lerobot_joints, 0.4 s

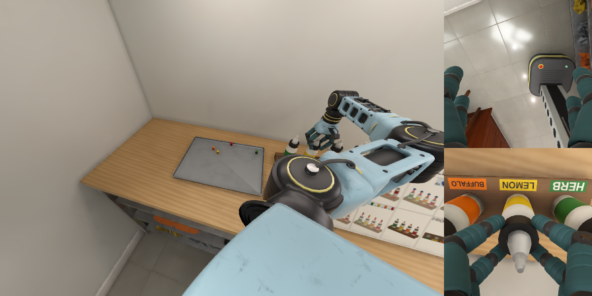R joints 89 132 -96 73 93 -83 -88, 37 -732 156, 0 0 -100, 88 47 0, 27, tips 19 -21 131, 19 22 131, -19 21 131, -19 -19 131. L joints 105 70 -94 103 -83 98 -57, 454 342 265, 0 0 -100, 0 -100 0, 112, tips 19 66 131, 19 -66 131, -19 -66 131, -19 66 131. Torso joints 782. Base. Head -54 44. Camera 99 -67 626, 42 -58 -70, -81 -58 0
{"right_j1.pos": 89.2, "right_j2.pos": 132.3, "right_j3.pos": -96.4, "right_j4.pos": 73.1, "right_j5.pos": 92.7, "right_j6.pos": -83.5, "right_j7.pos": -87.7, "right_grip.pos": 24, "right_thumb_x.pos": 18.9, "right_thumb_y.pos": -21.2, "right_thumb_z.pos": 131.0, "right_index_x.pos": 18.6, "right_index_y.pos": 21.9, "right_index_z.pos": 131.3, "right_middle_x.pos": -18.6, "right_middle_y.pos": 21.1, "right_middle_z.pos": 131.0, "right_ring_x.pos": -18.6, "right_ring_y.pos": -19.2, "right_ring_z.pos": 131.4, "left_j1.pos": 104.8, "left_j2.pos": 70.0, "left_j3.pos": -94.5, "left_j4.pos": 102.9, "left_j5.pos": -82.8, "left_j6.pos": 98.1, "left_j7.pos": -56.7, "left_grip.pos": 100, "left_thumb_x.pos": 18.6, "left_thumb_y.pos": 66.1, "left_thumb_z.pos": 131.0, "left_index_x.pos": 18.6, "left_index_y.pos": -66.1, "left_index_z.pos": 131.0, "left_middle_x.pos": -18.6, "left_middle_y.pos": -66.1, "left_middle_z.pos": 131.0, "left_ring_x.pos": -18.6, "left_ring_y.pos": 66.1, "left_ring_z.pos": 131.0, "t1.pos": 782.2, "forward.pos": 0.0, "left.pos": 0.0, "turn_left.pos": 0.0, "pan.pos": -54.5, "tilt.pos": 44.2}

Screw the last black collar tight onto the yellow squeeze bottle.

{"right_j1.pos": 90.2, "right_j2.pos": 131.7, "right_j3.pos": -98.6, "right_j4.pos": 72.0, "right_j5.pos": 92.7, "right_j6.pos": -82.0, "right_j7.pos": -88.2, "right_grip.pos": 3, "right_thumb_x.pos": 18.3, "right_thumb_y.pos": 14.0, "right_thumb_z.pos": 110.7, "right_index_x.pos": 18.6, "right_index_y.pos": -28.4, "right_index_z.pos": 94.0, "right_middle_x.pos": -18.6, "right_middle_y.pos": -27.0, "right_middle_z.pos": 96.0, "right_ring_x.pos": -18.6, "right_ring_y.pos": 28.3, "right_ring_z.pos": 93.6, "left_j1.pos": 104.9, "left_j2.pos": 69.8, "left_j3.pos": -94.4, "left_j4.pos": 103.0, "left_j5.pos": -82.8, "left_j6.pos": 98.2, "left_j7.pos": -56.5, "left_grip.pos": 100, "left_thumb_x.pos": 18.6, "left_thumb_y.pos": 66.1, "left_thumb_z.pos": 131.0, "left_index_x.pos": 18.6, "left_index_y.pos": -66.1, "left_index_z.pos": 131.0, "left_middle_x.pos": -18.6, "left_middle_y.pos": -66.1, "left_middle_z.pos": 131.0, "left_ring_x.pos": -18.6, "left_ring_y.pos": 66.1, "left_ring_z.pos": 131.0, "t1.pos": 781.9, "forward.pos": 0.0, "left.pos": 0.1, "turn_left.pos": 0.0, "pan.pos": -54.3, "tilt.pos": 44.3}
